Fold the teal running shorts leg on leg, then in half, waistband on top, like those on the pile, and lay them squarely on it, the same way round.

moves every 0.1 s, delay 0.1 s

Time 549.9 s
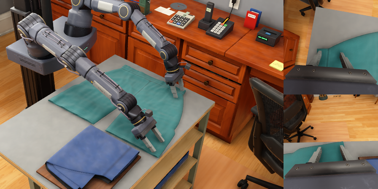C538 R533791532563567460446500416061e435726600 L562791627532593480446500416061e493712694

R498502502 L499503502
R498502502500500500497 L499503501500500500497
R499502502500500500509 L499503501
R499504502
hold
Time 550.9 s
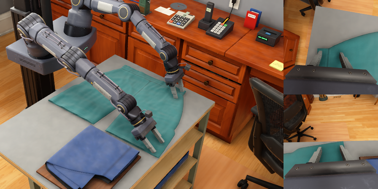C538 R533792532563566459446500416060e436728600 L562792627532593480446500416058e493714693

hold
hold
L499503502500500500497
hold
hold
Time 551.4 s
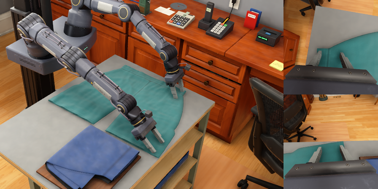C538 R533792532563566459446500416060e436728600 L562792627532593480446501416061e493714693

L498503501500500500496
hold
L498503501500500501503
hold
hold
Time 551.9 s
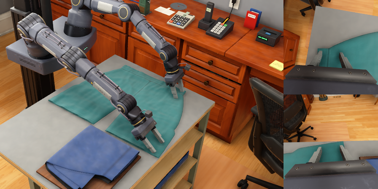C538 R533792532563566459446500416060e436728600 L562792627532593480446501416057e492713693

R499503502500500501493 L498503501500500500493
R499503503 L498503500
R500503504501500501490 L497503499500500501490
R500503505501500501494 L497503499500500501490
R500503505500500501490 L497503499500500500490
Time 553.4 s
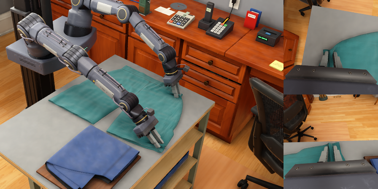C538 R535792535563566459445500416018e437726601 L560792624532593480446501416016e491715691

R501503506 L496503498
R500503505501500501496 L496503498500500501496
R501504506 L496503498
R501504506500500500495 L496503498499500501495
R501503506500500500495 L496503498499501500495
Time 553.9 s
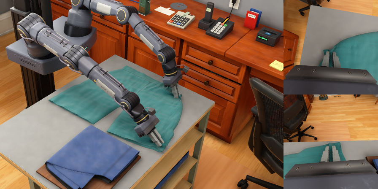C538 R536792537563566459445500416008e438726602 L559792622532593480446500416005e490716690

R500503506 L496503499
R500504505
hold
L498503500500500501490
hold
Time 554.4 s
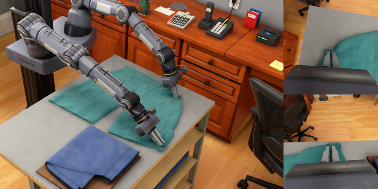C538 R536792537563566459445500416008e438726602 L559792622532592479445500416004e490715690

R499503504
hold
hold
R498499505502499501500 L497501501500500500500
R497495505 L497499502
R496489505 L496495502
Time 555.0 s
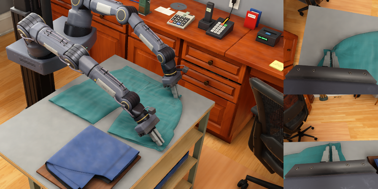C538 R536792538563567460446500416008e438724602 L559792622532593480446500416004e490714690

R495484505499500499500 L496492503
R494481506 L495489503499500499500
R492480506499500499500 L495487504499500498500
R490478507499500499500 L493486505499500498500
R489478508499500498500 L493486506
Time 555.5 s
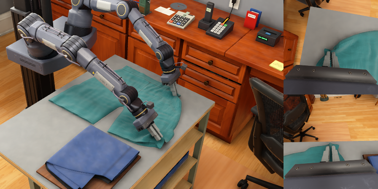C538 R533784540564566459446500416008e435708601 L557788623533592479446500416004e490705692

R488478509499500498500 L493486506499500499500
R488478509 L493487506499500499500
R488479508499500499500 L492487506499500498500
R488480508499500498500 L492487506
R487481509499500498500 L492487506499500499500
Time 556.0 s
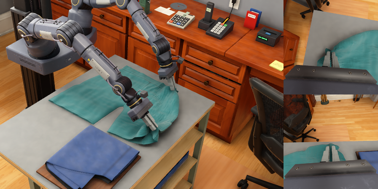C538 R527773544565563458446500416008e431692603 L553781625536591477446500416004e488693695

R488482509499500498500 L492488506499500499500
R489483509 L492489506
R489485507499500499500 L493491505500500499500
R492488506499500499500 L495493504
R494491505 L496495503500500499500
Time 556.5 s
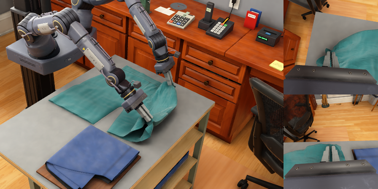C538 R522765547567561458446501416008e428683606 L550776628537590476446500416004e486687697

hold
hold
R499499501
L499499502
hold
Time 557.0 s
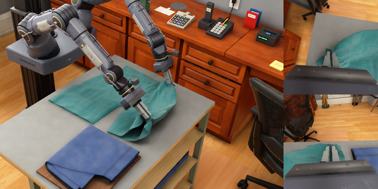C538 R520763548567560457446501416008e427680607 L549775628537590476446500416004e485685698

hold
R500499501
hold
R500499501
R501500501
hold
R500499501
hold
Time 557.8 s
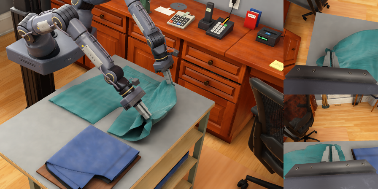C538 R521763548567560457446501416008e427681607 L549775628537590476446500416004e485685698

hold
hold
R495492501498501498500 L498495502499500499500
R491485503497501497500 L497490503498500498500
R487480507 L494487505498499498500
R485480509498500498500 L492487507499499498500
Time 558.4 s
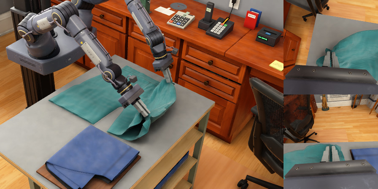C538 R518758550569557455446500416008e426676610 L548772629539588475446500416004e483681699

R482478512498500497500 L489486508499500498500
R480476514498500497500 L487485509499500498500
R477474516498500497500 L485483511498500498500
R475474517498500497500 L484483511498500498500
R473474518498500497500 L484483512498500498500
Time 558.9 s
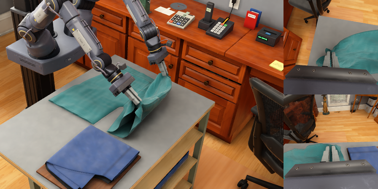C538 R507746556572552454446500416008e418662618 L541764634543586472446499416004e477670703

R473474518498500497500 L483484512499500497500
R472474519498501497500 L482484512499500497500
R471475520498500498500 L482484512499500498500
R471476521498500497500 L482485513499500498500
R472479520498500497500 L482486513498500498500
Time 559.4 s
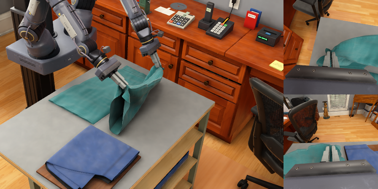C538 R492733566574546452446500416008e404650627 L532757639546583470446500416004e467660707

R471481520 L482488513498500498500
R472483519499500498500 L483489512499500498500
R477487516499500498500 L486492510500500498500
R481491513499500498500 L489494509
R486494509 L492496506499500499500
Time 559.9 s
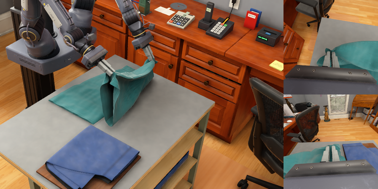C538 R478726575576543451446500416008e388644633 L524752645549581468446500416004e458653710

R490496507499500499500 L494497505
L496498503
R498498502
hold
hold
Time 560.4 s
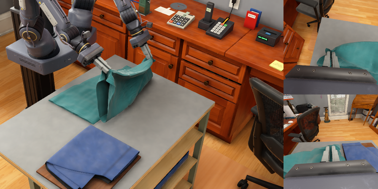C538 R476725576576542451446500416008e385643634 L522751646549581468446500416004e456652711

hold
hold
hold
hold
hold
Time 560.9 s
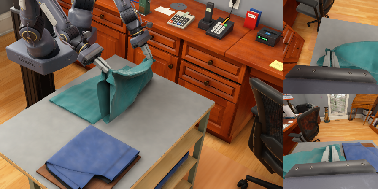C538 R476725576576542451446500416008e385643634 L522751646549581468446500416004e456652711

hold
hold
hold
hold
hold
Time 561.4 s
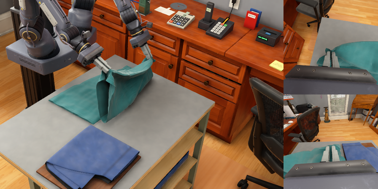C538 R476725576576542451446500416008e385643634 L522751646549581468446500416004e456652711

hold
hold
hold
hold
hold
hold
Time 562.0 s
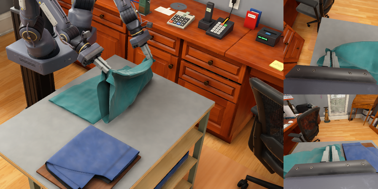C538 R476725576576542451446500416008e385643634 L522751646549581468446500416004e456652711

hold
hold
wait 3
R500499501
R501499501 L500499500 B499500500
R502499500 L502500499 B497500500
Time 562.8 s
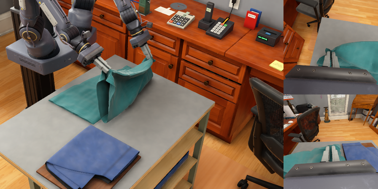C538 R476725576576542451446500416008e386643634 L522751646549581468446500416004e456652711

R503499499 L503499499 B495500500
R504499498 L504499499 B494500500
R505498497 L505499498 B493500500
R506499496 L507500496 B492500500
R506499496 L507499496 B491500500
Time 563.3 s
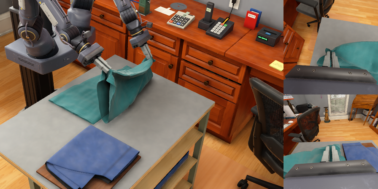C538 R476725576576542451446500416008e385644635 L522751646549581468446500416004e456653712

R508499496 L508499496 B490500500
R509498496 L509499495 B489500500
R510499495 L510499495 B488500500
R510499494 L510499494 B487500500
R511499494 L511499494 B486500501
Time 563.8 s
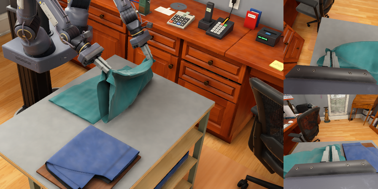C538 R476725576576542451446500416008e385645637 L522751646549581468446500416004e455656714

R512498493e515504500 L512499493 B485500501
R512498493e515504499 L513498494 B484500500
R513499493 L513499492 B484500500
R513499492 L513499492 B483500500
R514499492 L514499492500500499500 B483500500
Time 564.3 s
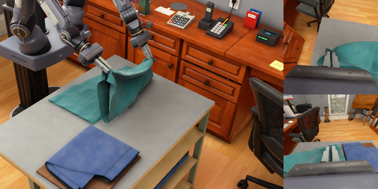C538 R476725576576542451446500416008e385647639 L522751646549581468446500416004e454659716

R514499492 L515499492 B482500500
R513498493 L514499492 B483500500
R514499492 L514499492 B483500500
R514499492 L514499492 B483500500
R514499492 L514499492 B483500500
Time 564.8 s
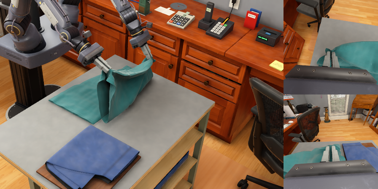C538 R476725576576542451446500416008e382650641 L522751646550581468446500416004e451666719

R513498493 L513499493 B483500500
R513499492 L514499493 B483500500
R513498493 L513499493 B484500500
R513498493 L513499493 B484500500
R512499494 L512499493 B485500500
